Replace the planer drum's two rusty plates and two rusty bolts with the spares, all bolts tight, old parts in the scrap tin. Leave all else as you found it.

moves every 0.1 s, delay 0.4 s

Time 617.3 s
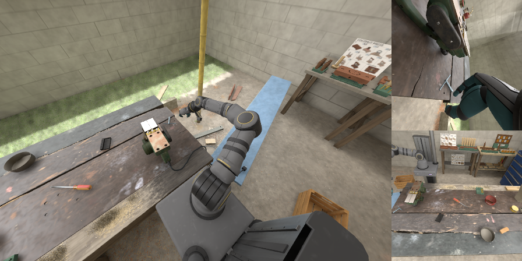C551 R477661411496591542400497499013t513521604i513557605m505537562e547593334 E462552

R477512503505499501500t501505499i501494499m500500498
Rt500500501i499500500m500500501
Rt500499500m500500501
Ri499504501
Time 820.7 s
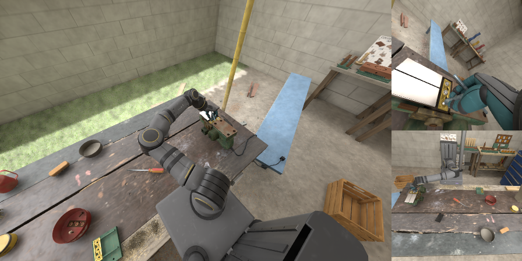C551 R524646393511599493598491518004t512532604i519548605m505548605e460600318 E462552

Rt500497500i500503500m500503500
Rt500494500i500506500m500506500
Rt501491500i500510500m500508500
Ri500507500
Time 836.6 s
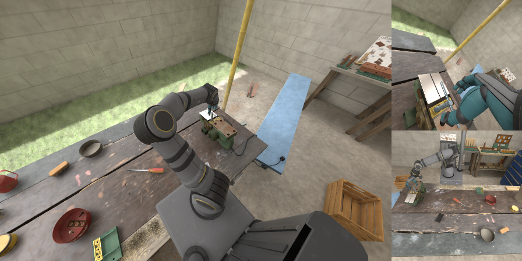C551 R523631394498600498540503592052t512507605i520572605m505572605e474564307 E462552

R502496500502413502500e527531557
R503499499501415503500e525540559
R503505498499433503500
R502510497499458502500
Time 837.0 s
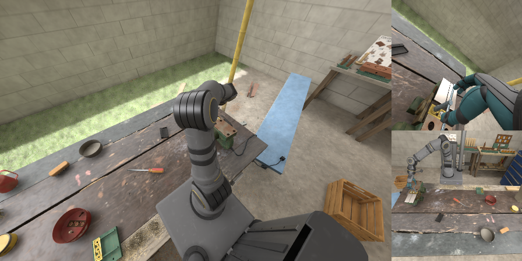C551 R523631393502600498456503590052t512507605i520572605m505572605e500551308 E462552

R501515497499480502500
R500517498499494501500
R499515500500518501500
R499510501500544500500
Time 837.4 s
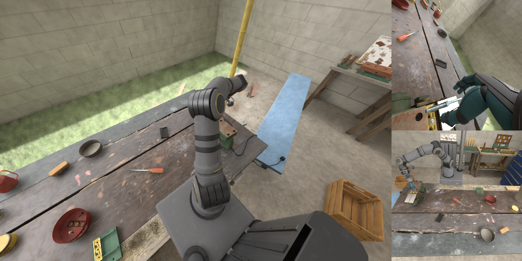C551 R523630393501600501404501529052t512507605i520572605m505572605e507561324 E462552

R498504501500566500500e479468459
R498501500500579500500e476465449
R499500501500584501500
R499501501500585501500
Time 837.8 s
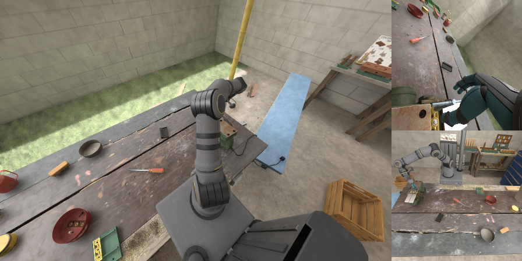C551 R523635393500600500404500527052t512507605i520572605m505572605e509564328 E462552

R500501501500584500500e456492464
R500501501500582500500
R500498503502580499500
R500495505503579498500
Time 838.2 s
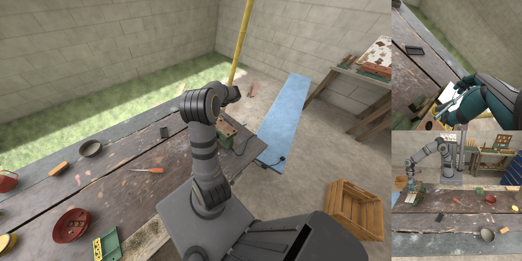C551 R523636394501600499451501587052t512507605i520572605m505572605e503555315 E462552

R499492506503579497500
R499493506503581497500e431607526
R500496504501584497500e465597536
R502499502500586497500e497578547
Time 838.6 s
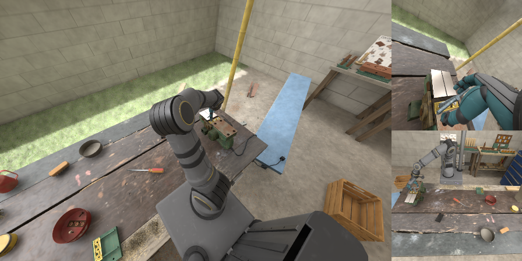C551 R523638393498600496534504594052t512507605i520572605m505572605e486556307 E462552

R503501500499587497500
R504502499499587497500
R504502497498576498500
R503501497498552498500
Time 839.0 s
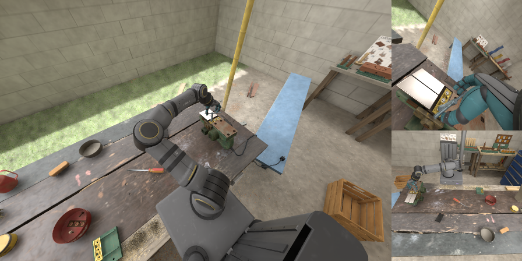C551 R523635395497600500592503538053t512507605i520572605m505572605e462584313 E462552

R502499498498517499500e514504511
R499498499499477500500
R498496500500446500500e461491464
R497493500500427500500e454480449
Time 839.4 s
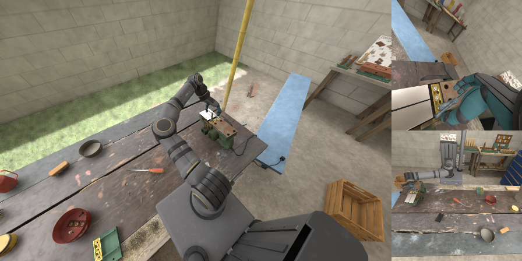C551 R524636395500600501589501455053t512507605i520572605m505572605e470598329 E462552

R497490499500418499500e462465444
R498488498500415498500e480446445
R499488497500414498500e504424449
R500490496500416498500
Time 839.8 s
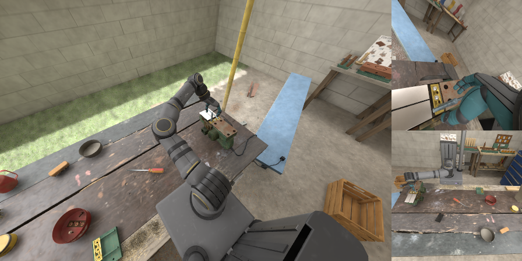C551 R524635395499600501596501473053t512507605i520572605m505572605e470597329 E462552

R501493496501417498500
R501497496501418499500
R500498497501418499500e610429485
R500495498502417499500
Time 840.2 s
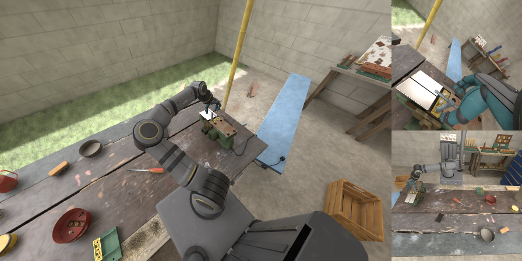C551 R523632395498600500582502557053t512507605i520572605m505572605e462584313 E462552

R499492500504415500500e564489520
R500491501504414501500e542509538
R501494501503413502500e530524552
R502497500502413502500e528535558
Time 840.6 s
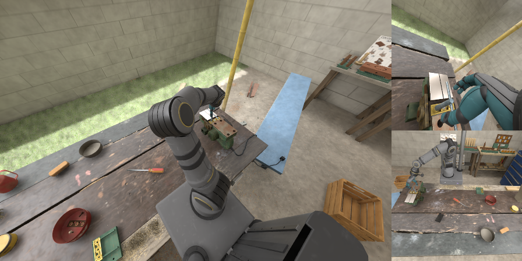C551 R523632393499600496512504599052t512507605i520572605m505572605e486555305 E462552

R503501498500421503500
R503506497499443503500
R503511497
R501516498
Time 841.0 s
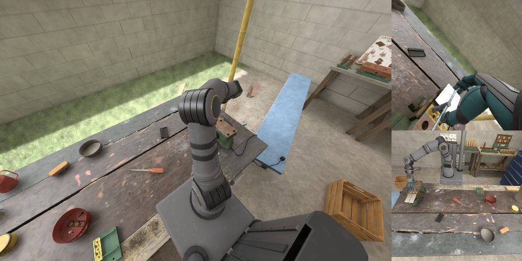C551 R523630394502600499430502572053t512507605i520572605m505572605e503554313 E462552

R500517499500495501500
R500513500
hold
hold
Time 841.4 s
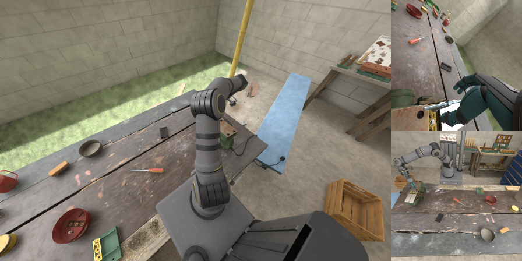C551 R524631393500600500402500521052t512507605i520572605m505572605e509563326 E462552

hold
hold
R499500501500525500500
R498500501500550500500e482474470
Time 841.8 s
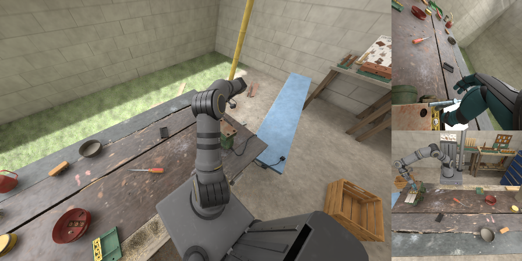C551 R524635393500600500402500518052t512507605i520572605m505572605e510565329 E462552

R497499501500572500500
R498499500500581500500
R499500501500584500500
R500501501500585500500e469479453
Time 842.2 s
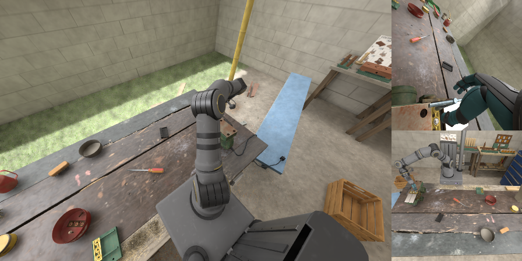C551 R524636393500600500404500528052t512507605i520572605m505572605e509565328 E462552

R500502501500584500500
R500500502501582500500e421523484
R500497504503580499500
R500494506503578498500
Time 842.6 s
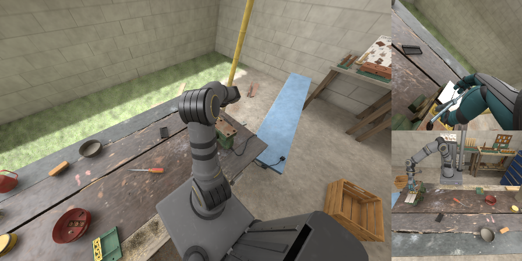C551 R523636394501600499455501589053t512507605i520572605m505572605e502554314 E462552

R499492506503579497500
R499494505502581497500
R500497503501584497500e473592538
R502500501500586497500
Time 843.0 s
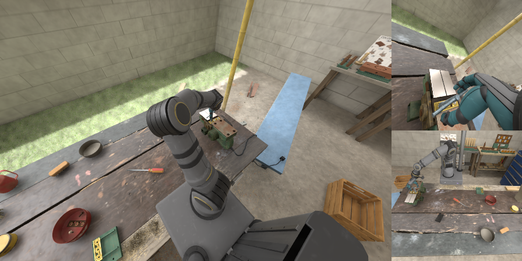C551 R523638393498600497538504593052t512507605i520572605m505572605e484557308 E462552

R503501500499587497500
R504502499499587498500e547533558
R504501498498572498500
R503501497498547498500
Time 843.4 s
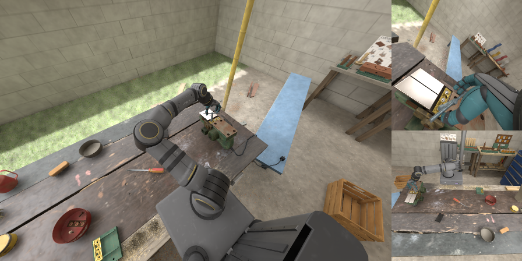C551 R523635395497600500594503535053t512507605i520572605m505572605e462585314 E462552

R501499498498509499500
R499498499499470500500
R498495500500441501500e458487459
R497492500500424500500e454478447
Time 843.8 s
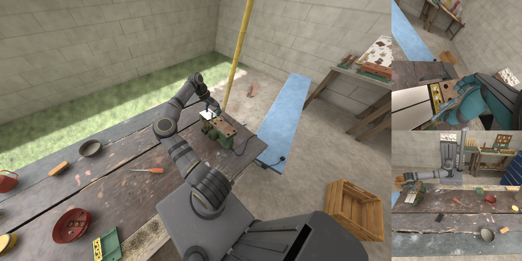C551 R524636395500600501588501453053t512507605i520572605m505572605e471598330 E462552

R498490499500417499500
R498488498500414498500
R499489497501415498500
R500490496501416498500e542403457
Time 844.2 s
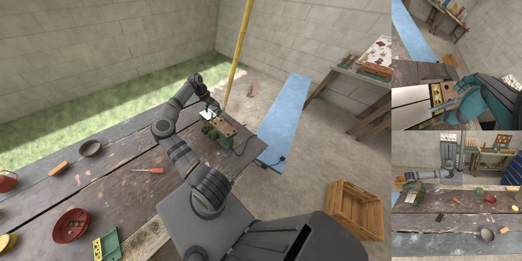C551 R524635395499600501597502476053t512507605i520572605m505572605e470597328 E462552

R501494496501417498500
R501498496501418498500
R500498497501418499500e607435489
R500495498503417499500
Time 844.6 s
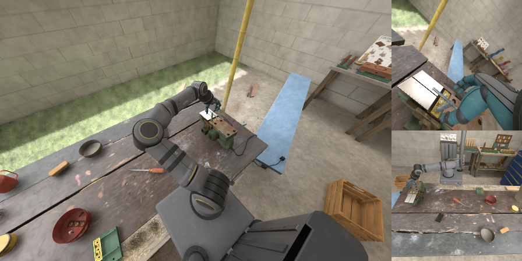C551 R523632395498600500580502560053t512507605i520572605m505572605e463583313 E462552

R500491500504415500500
R500491501504414501500e539513541
R501494501503413502500e529527554
R502498500501413502500e526537559
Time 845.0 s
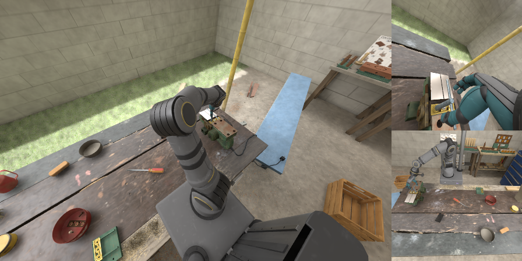C551 R523633393499600496507504600053t512507605i520572605m505572605e487554305 E462552

R503502498500425503500
R503507497499448503500
R502512497
R501517498
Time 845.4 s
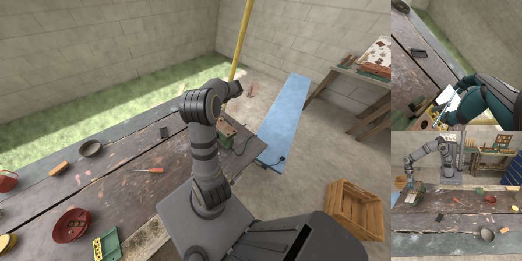C551 R523630394502600500427502569053t512507605i520572605m505572605e503554314 E462552

R500517499499507500500
R499512501500533500500
R498506501500558500500e480472466
R497501501500575500500e475465453
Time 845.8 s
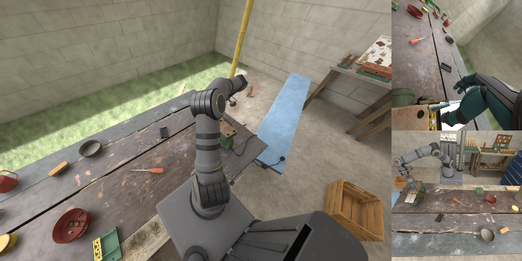C551 R524632393500600501402500520053t512507605i520572605m505572605e509563327 E462552

R498500501500582500500
R499500501500585500500
R500501500500585500500e464486457
R500501501501583500500
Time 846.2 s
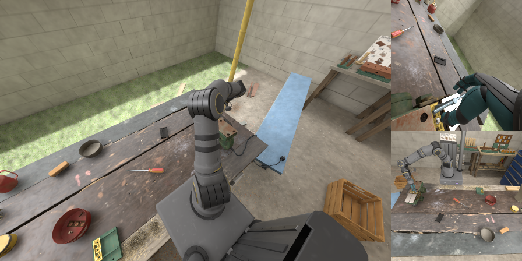C551 R523636394501600500414500551053t512507605i520572605m505572605e507561324 E462552

R500500503502581500500
R500496505503579499500e393569503
R500493506503579498500
R499492506503580497500
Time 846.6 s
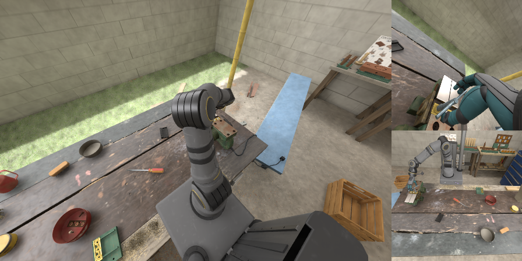C551 R523637394500600497484503599053t512507605i520572605m505572605e499553310 E462552

R500495504502583496500
R501498502501585497500
R503501500499587497500e514563550
R503502499499587498500
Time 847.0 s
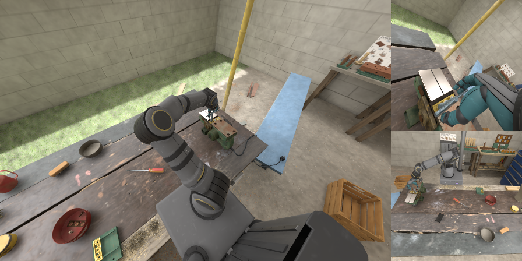C551 R524637394497600498561503579053t512507605i520572605m505572605e473566309 E462552

R504502498498583498500
R503501498498562498500
R503499498498538498500
hold
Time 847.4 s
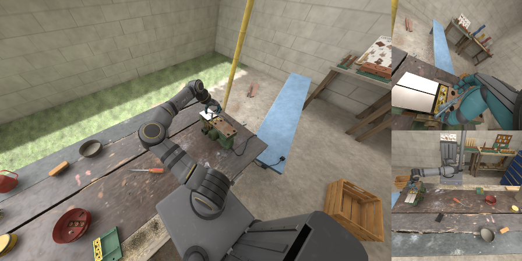C551 R524635395498600501600502504053t512507605i520572605m505572605e462592319 E462552

hold
hold
R500500500
hold
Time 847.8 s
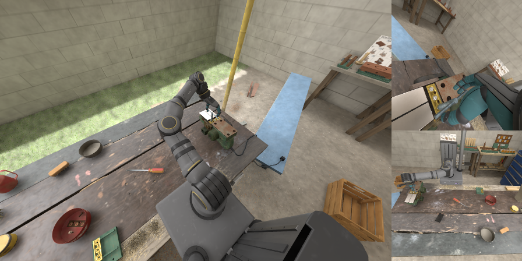C551 R524636395500600500583500444053t512507605i520572605m505572605e474599333 E462552

R500500500500496501500
R499499501500475501500e478501483
R498497501500451501500
R497494500500430500500
R497490499501420499500e456471444
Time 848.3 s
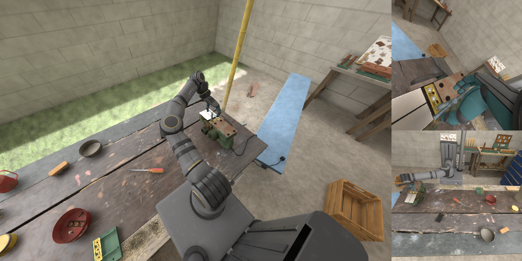C551 R524636395501600500581500441053t512507605i520572605m505572605e476599334 E462552

R498489498501416498500e470454443
R499488498501415498500e492434447
R500489497501416498500
R500491496501417498500
